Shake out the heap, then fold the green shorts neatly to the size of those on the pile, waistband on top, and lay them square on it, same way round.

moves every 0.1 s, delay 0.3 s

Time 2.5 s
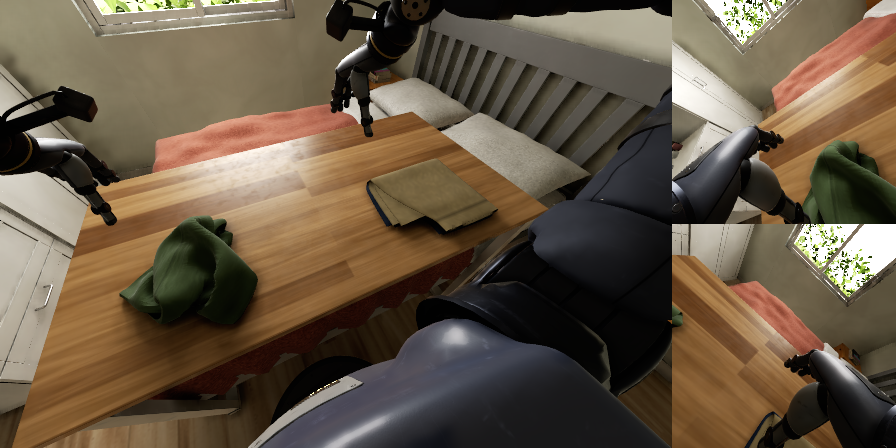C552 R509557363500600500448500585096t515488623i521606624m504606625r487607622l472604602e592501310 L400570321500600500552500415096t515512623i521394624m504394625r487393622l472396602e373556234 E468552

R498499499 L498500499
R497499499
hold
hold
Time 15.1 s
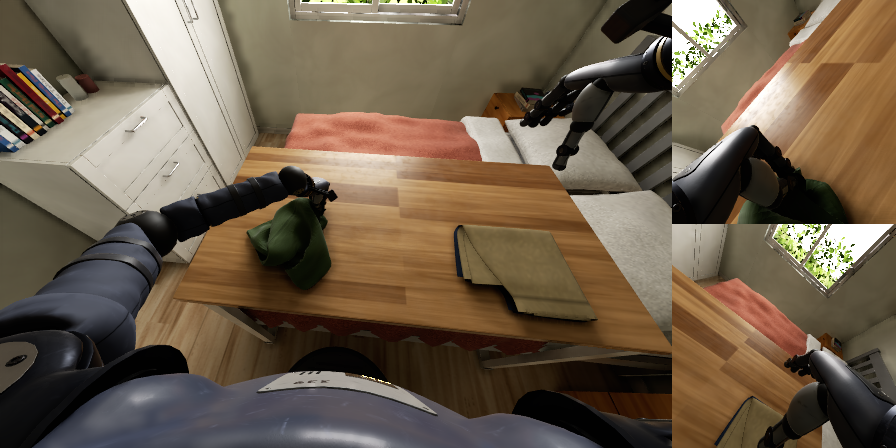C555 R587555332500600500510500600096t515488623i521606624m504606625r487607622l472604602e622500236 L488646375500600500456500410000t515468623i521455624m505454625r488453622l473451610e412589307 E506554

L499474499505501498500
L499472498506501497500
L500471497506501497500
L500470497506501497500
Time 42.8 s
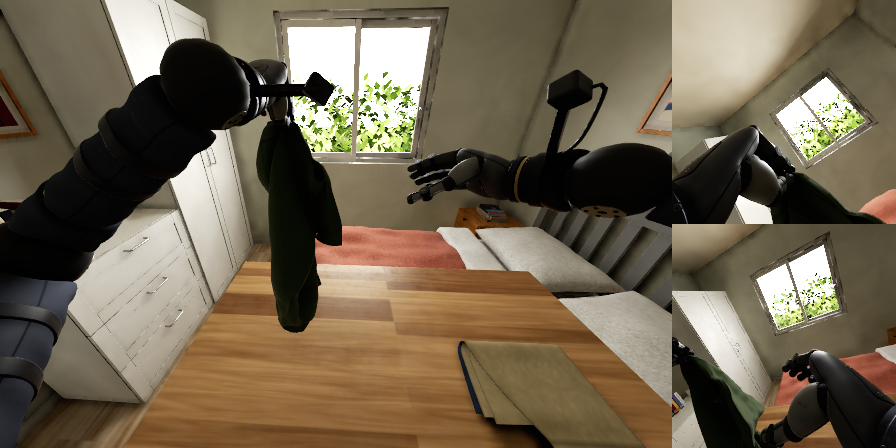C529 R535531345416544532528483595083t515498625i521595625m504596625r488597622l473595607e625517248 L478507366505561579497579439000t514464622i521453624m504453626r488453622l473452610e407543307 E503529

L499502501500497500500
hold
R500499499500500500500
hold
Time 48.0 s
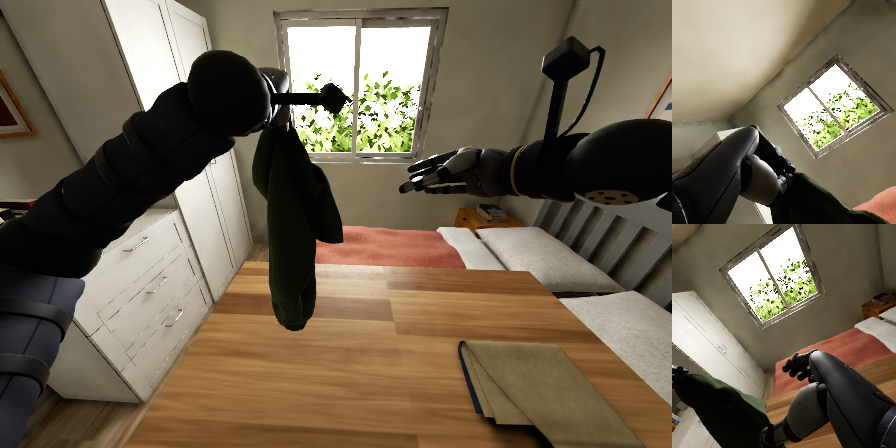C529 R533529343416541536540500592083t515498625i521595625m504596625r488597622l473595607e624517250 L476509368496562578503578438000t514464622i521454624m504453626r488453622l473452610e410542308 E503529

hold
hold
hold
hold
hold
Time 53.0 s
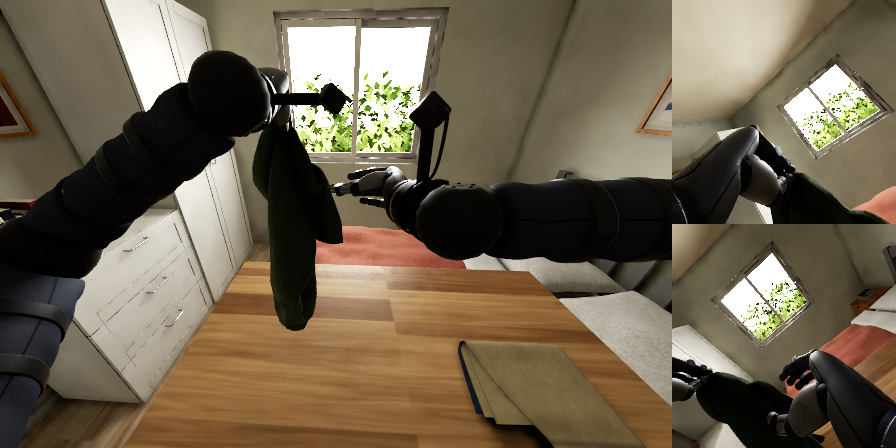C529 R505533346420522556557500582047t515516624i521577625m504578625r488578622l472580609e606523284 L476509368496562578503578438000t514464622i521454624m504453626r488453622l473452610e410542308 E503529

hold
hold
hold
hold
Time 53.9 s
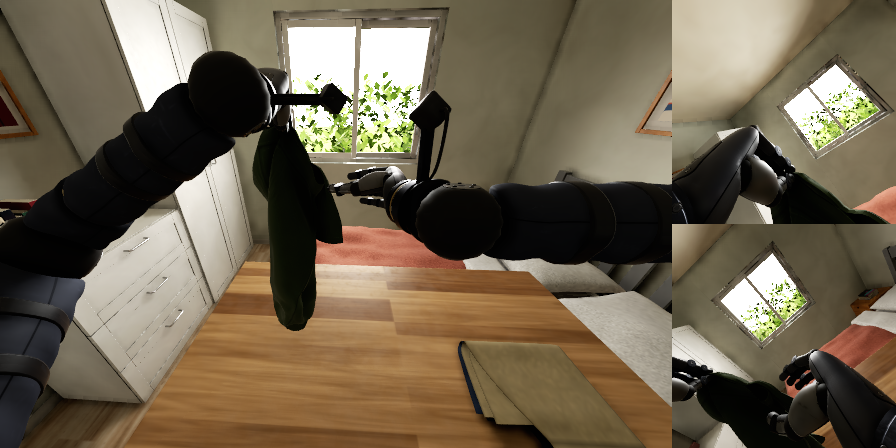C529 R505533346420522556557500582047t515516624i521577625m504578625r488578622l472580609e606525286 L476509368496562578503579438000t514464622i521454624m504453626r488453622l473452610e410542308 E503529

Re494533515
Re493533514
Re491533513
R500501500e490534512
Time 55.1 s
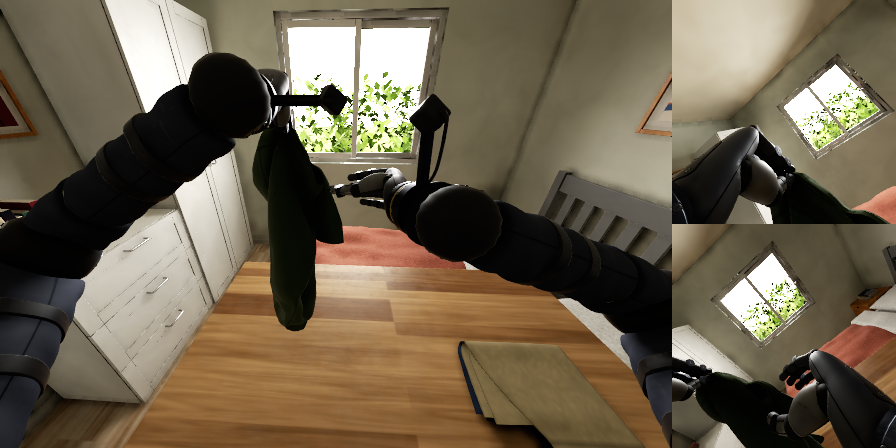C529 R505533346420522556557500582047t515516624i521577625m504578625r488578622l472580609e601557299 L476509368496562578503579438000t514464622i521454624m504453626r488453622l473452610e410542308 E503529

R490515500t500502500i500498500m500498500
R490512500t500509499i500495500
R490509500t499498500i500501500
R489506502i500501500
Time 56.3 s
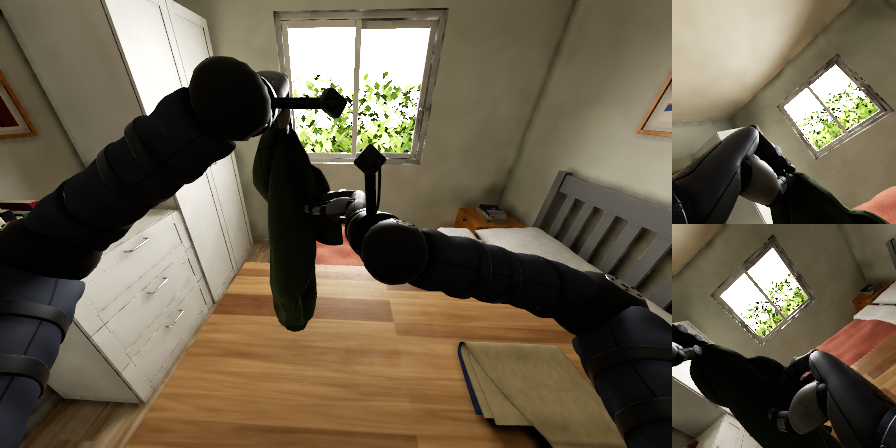C529 R492545351420522556557500582037t515521625i521573625m504573625r488573622l472576609e590563305 L476510368496562578503578438000t514464622i521454624m504453626r488453622l473452610e410542308 E503529

R498489507
R498488506
R498488504e497490501 Le500500499
R497488503
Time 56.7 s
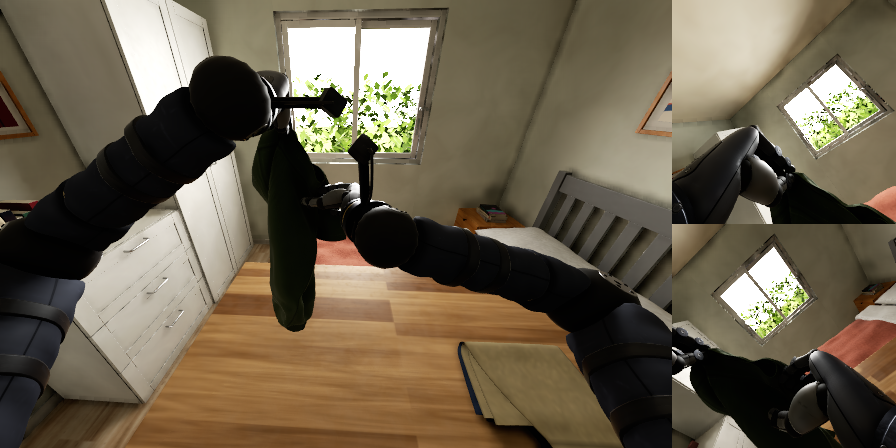C529 R490542355420522556557500582037t515521625i521573625m504573625r488573622l472576609e588562305 L476510368496562578503578438000t514464622i521454624m504453626r488453622l473452610e410542308 E503529

R496489501
R498493500
R500498500
hold
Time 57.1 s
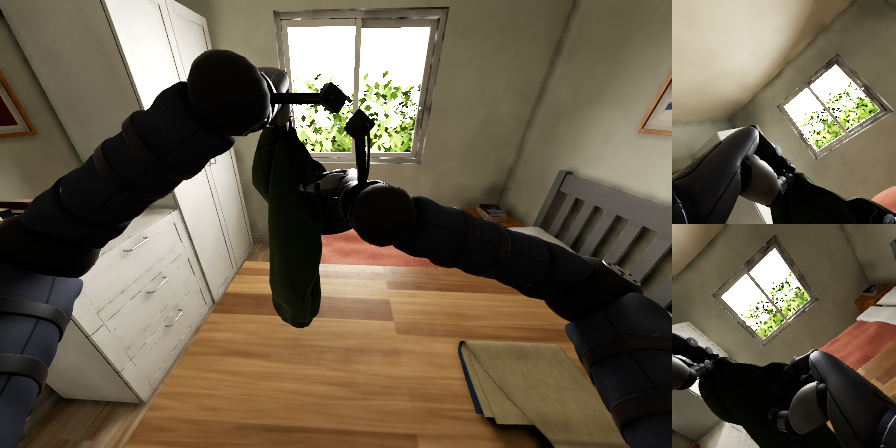C529 R489536357420522556557500582037t515521625i521573625m504573625r488573622l472576609e587558306 L476509368496562578503579438000t514464622i521454624m504453626r488453622l473452610e410541307 E503529

hold
hold
hold
hold
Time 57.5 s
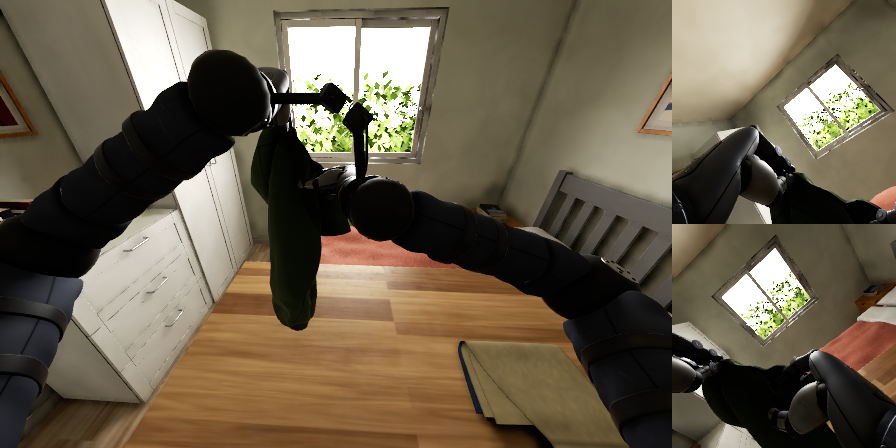C529 R489535358420522556557500582037t515521625i521573625m504573625r488573622l472576609e586557306 L476509368496562578503579438000t514464622i521454624m504453626r488453622l473452610e410541307 E503529

hold
hold
hold
hold
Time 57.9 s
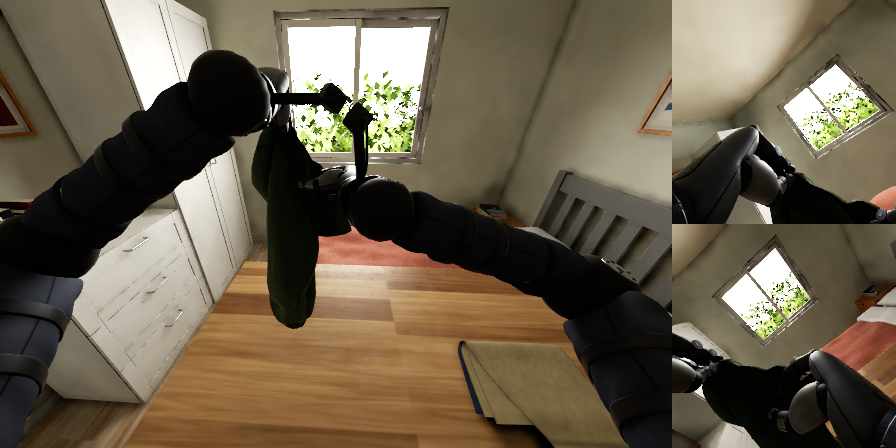C529 R489535358420522556557500582037t515521625i521573625m504573625r488573622l472576609e586557306 L476509368496562578503579438000t514464622i521454624m504453626r488453622l473451610e410541307 E503529

hold
hold
hold
hold
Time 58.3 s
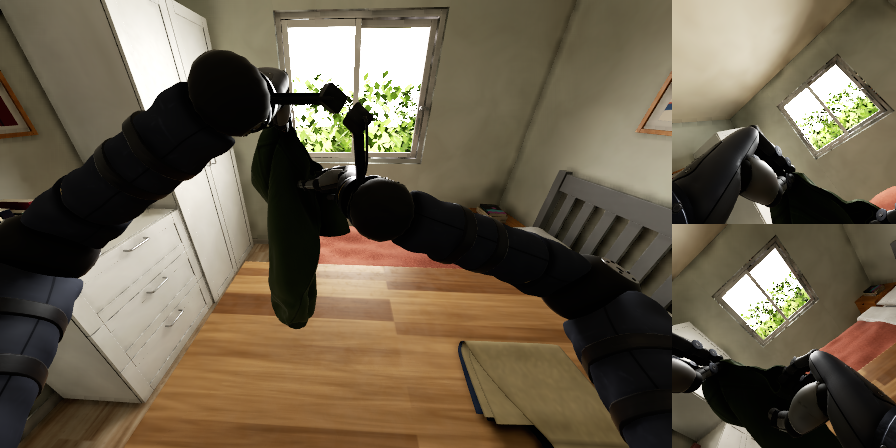C529 R489535358420522556557500582037t515521625i521573625m504573625r488573622l472576609e586557306 L476509368496562578503578438000t514464622i521454624m504453626r488453622l473452610e410541307 E503529

hold
hold
hold
hold
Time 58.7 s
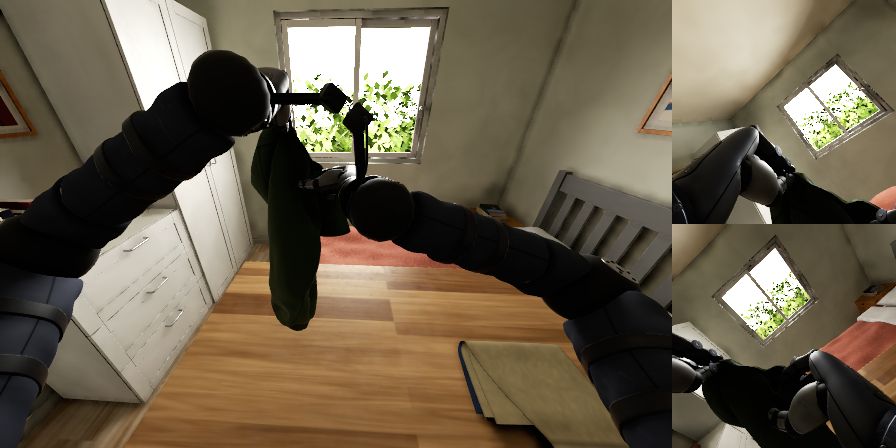C529 R489535358420522556557500582037t515521625i521573625m504573625r488573622l472576609e586557306 L476509368496562578503578438000t514464622i521454624m504453626r488453622l473452610e410541307 E503529

hold
hold
hold
hold
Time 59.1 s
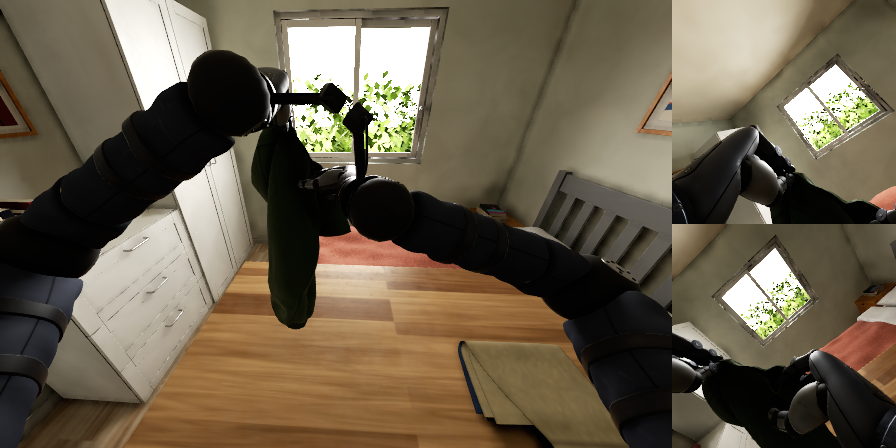C529 R489535358420522556557500582037t515521625i521573625m504573625r488573622l472576609e586557306 L476509368496562578503578438000t514464622i521454624m504453626r488453622l473452610e410541307 E503529

hold
hold
hold
hold
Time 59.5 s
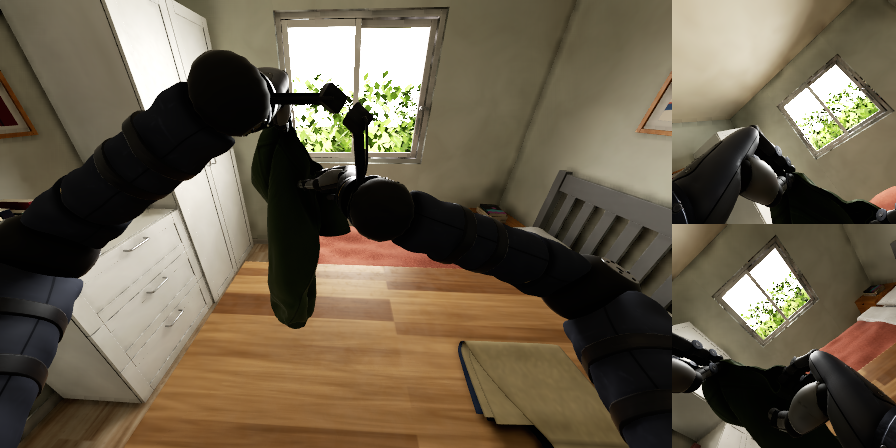C529 R489535358420522556557500582037t515521625i521573625m504573625r488573622l472576609e586557306 L476509368496562578503578438000t514464622i521454624m504453626r488453622l473452610e410541307 E503529

hold
hold
hold
hold
hold
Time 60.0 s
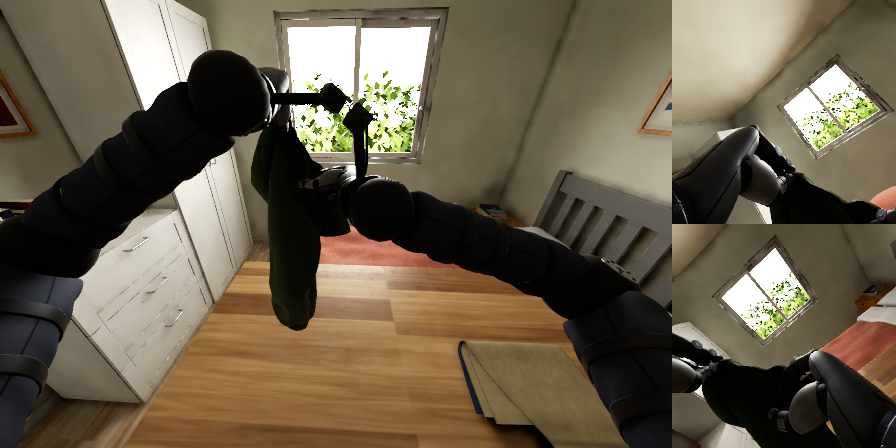C529 R489535358420522556557500582037t515521625i521573625m504573625r488573622l472576609e586557306 L476509368496562578503578438000t514464622i521454624m504453626r488453622l473452610e410541307 E503529

hold
hold
hold
R501501502
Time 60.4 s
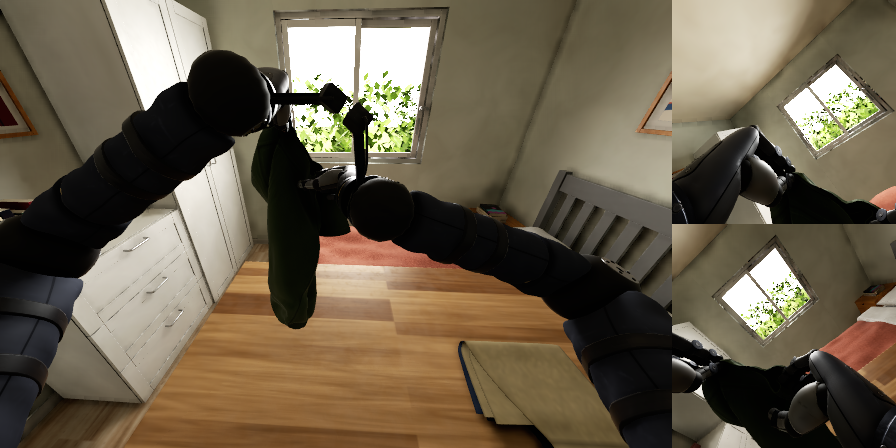C529 R489535358420522556557500582037t515521625i521573625m504573625r488573622l472576609e586557306 L476509368496562578503578438000t514464622i521454624m504453626r488453622l473452610e410541307 E503529

R502503504
R502503506
R500502506
R498501506
R495501505
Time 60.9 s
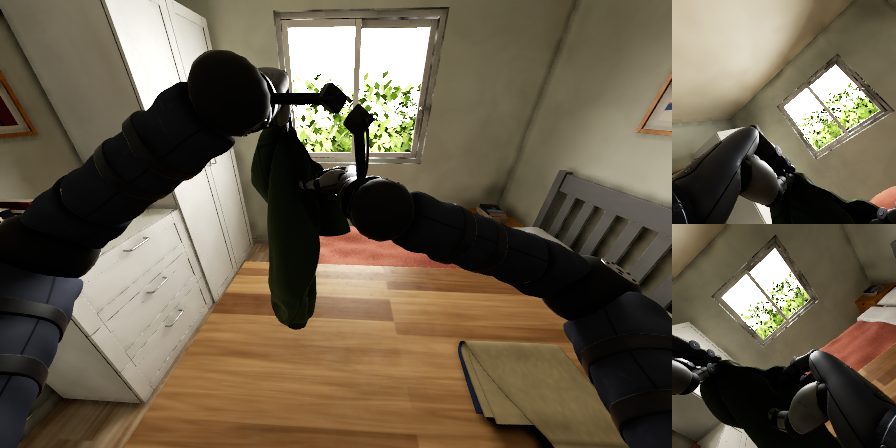C529 R489535359420522556557500582037t515521625i521573625m504573625r488573622l472576609e586557306 L476509368496562578503579438000t514464622i521454624m504453625r488453622l473452610e410541307 E503529

R491500506
R488500506
R492500503e493495502
Re499495500
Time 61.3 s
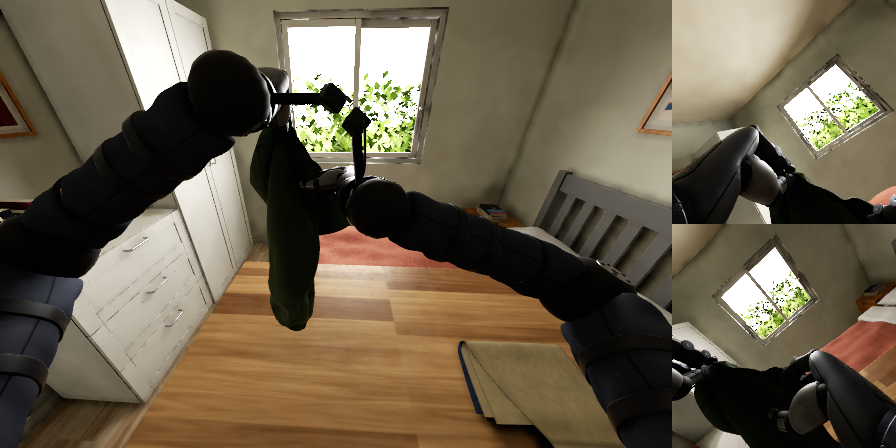C529 R489536361420522556557500582037t515521625i521573625m504573625r488573622l472576609e585558307 L476509368496562578503578438000t514464622i521454624m504453625r488453622l473452610e410541307 E503529

hold
hold
R500499499
hold
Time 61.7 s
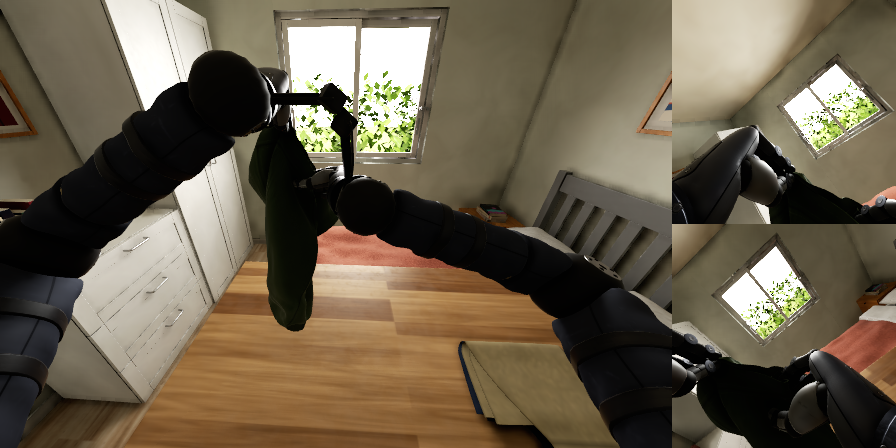C529 R485536363420522556557500582037t515521625i521573625m504573625r488573622l472576609e583557307 L476509368496562578503578438000t514464622i521454624m504453625r488453622l473452610e410541307 E503529

hold
R499499499
hold
hold
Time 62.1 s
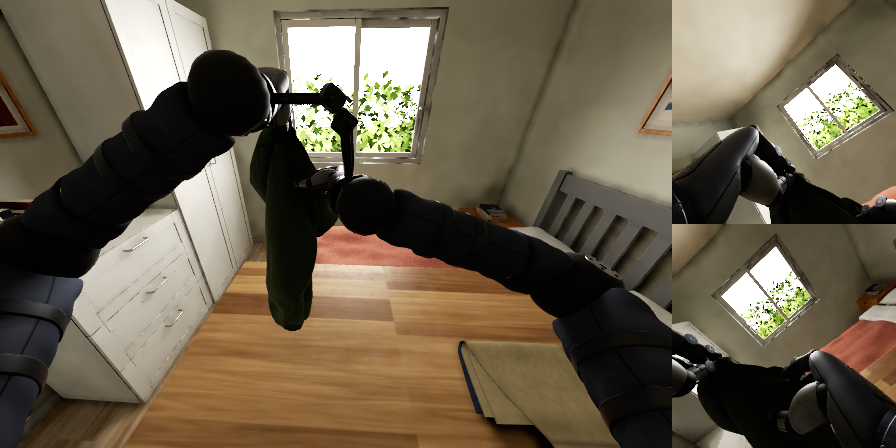C529 R485536363420522556557500582037t515521625i521573625m504573625r488573622l472576609e582557307 L476509368496562578503578438000t514464622i521454624m504453625r488453622l473452610e410541307 E503529

hold
hold
hold
hold
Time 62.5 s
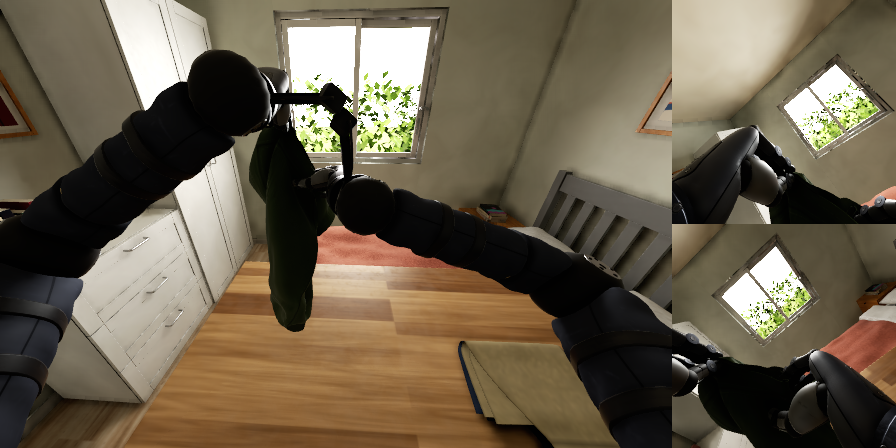C529 R485536363420522556557500582037t515521625i521573625m504573625r488573622l472576609e582557308 L476509368496562578503579438000t514464622i521454624m504453625r488453622l473452610e410541307 E503529

hold
hold
hold
hold
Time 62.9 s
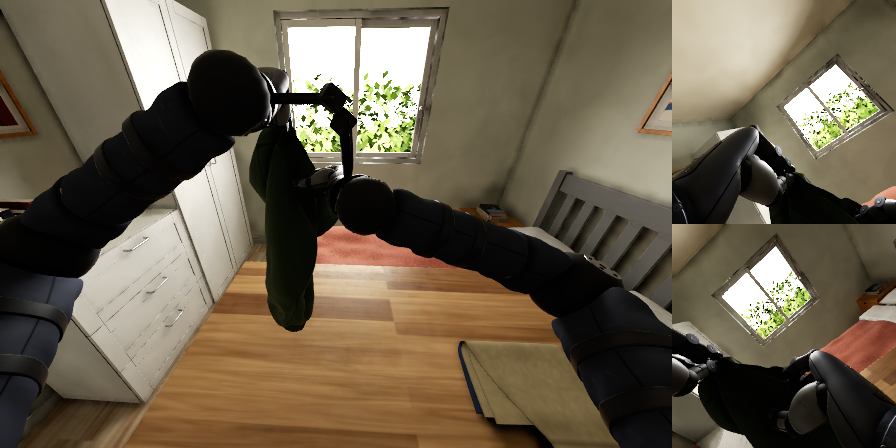C529 R485536363420522556557500582037t515521625i521573625m504573625r488573622l472576609e582557308 L476509368496562578503578438000t514464622i521454624m504453626r488453622l473452610e410541307 E503529

hold
hold
hold
hold
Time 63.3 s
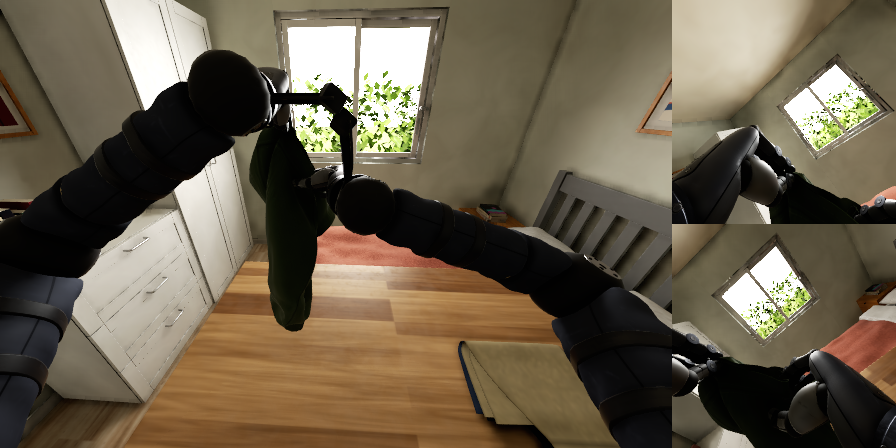C529 R485536363420522556557500582037t515521625i521573625m504573625r488573622l472576609e582557308 L476509368496562578503578438000t514464622i521454624m504453626r488453622l473452610e410541307 E503529

hold
hold
hold
hold
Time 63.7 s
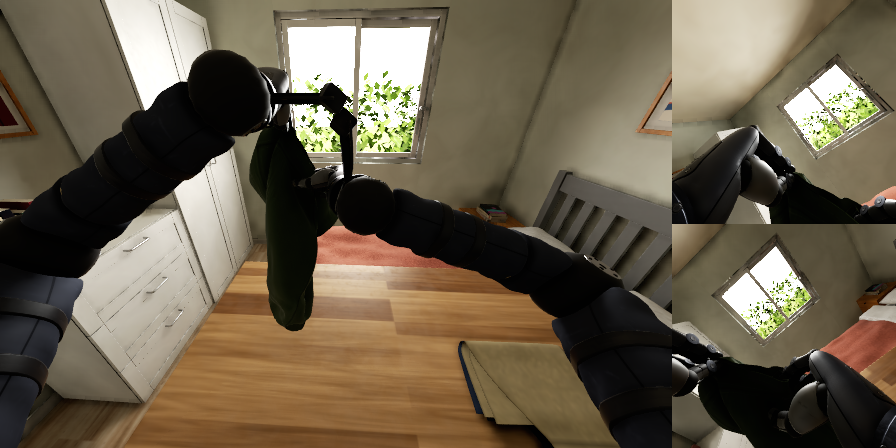C529 R485536363420522556557500582037t515521625i521573625m504573625r488573622l472576609e582557308 L476509368496562578503578438000t514464622i521454624m504453625r488453622l473452610e410541307 E503529

hold
hold
hold
hold
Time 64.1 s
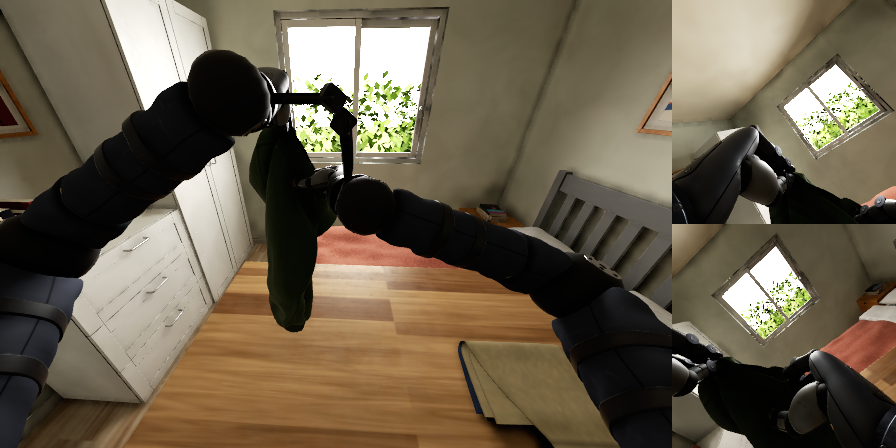C529 R485536363420522556557500582037t515521625i521573625m504573625r488573622l472576609e582557308 L476509368496562578503578438000t514464622i521454624m504453625r488453622l473452610e410541307 E503529

hold
hold
hold
hold
hold
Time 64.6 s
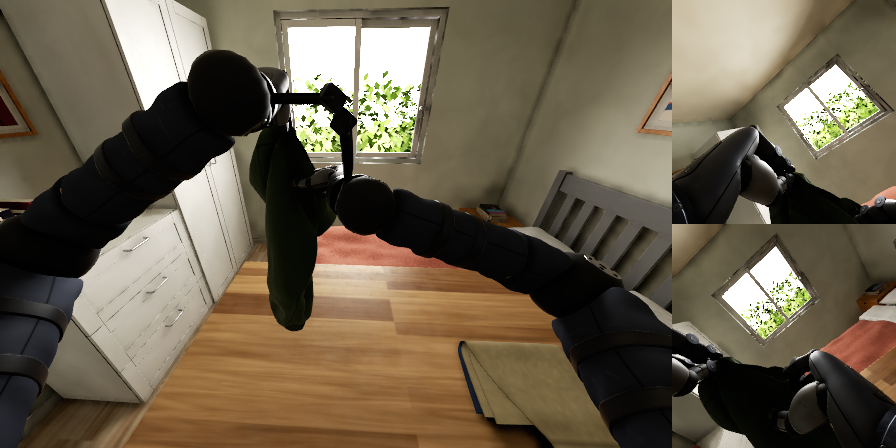C529 R485536363420522556557500582037t515521625i521573625m504573625r488573622l472576609e582557308 L476509368496562578503578438000t514464622i521454624m504453625r488453622l473452610e410541307 E503529

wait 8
Rt500506500i500495500m500495500r500495500l501494500
hold
Rt500506500i500495500m500495500r500495500l500495500
Rt500505500i500495500m500495500r500495500l500495500
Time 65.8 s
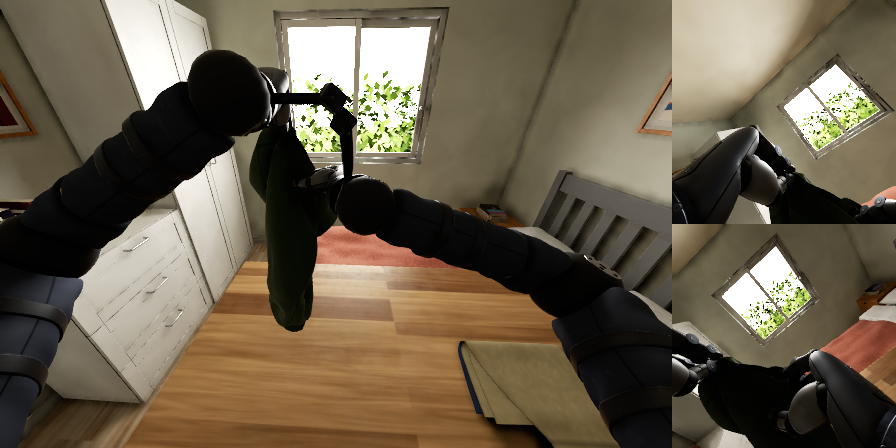C529 R485536363420522556557500582037t515521625i521573625m504573625r488573622l472576609e582557308 L476509368496562578503578438000t514464622i521454624m504453626r488453622l473452610e410541307 E503529

Rt500505500i500495500m500495500r500495500l500495500
Rt500505500i500495500m500495500r500495500l500495500
Rt500505500i500495500m500495500r500495500l500495500
Rt500505500i500495500m500495500r500495500l500495500
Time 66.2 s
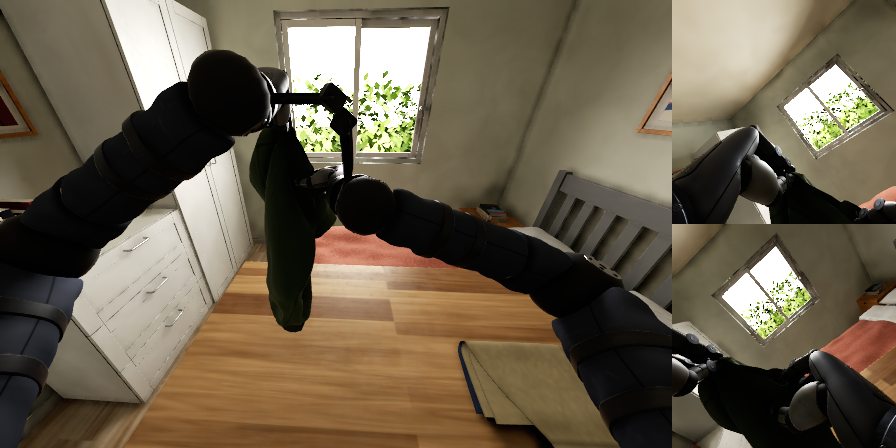C529 R485536363420522556557500582024t515527625i521567625m504567625r488567622l472569609e582557308 L476509368496562578503578438000t514464622i521454624m504453626r488453622l473452610e410541307 E503529

Rt500505500i500495500m500495500r500495500l500495500
Rt500505500i500494500m500495500r500494500l500495500
Rt500505500i500494500m500495500r500494500l500495500
Rt500506500i500494500m500495500r500494500l500495500
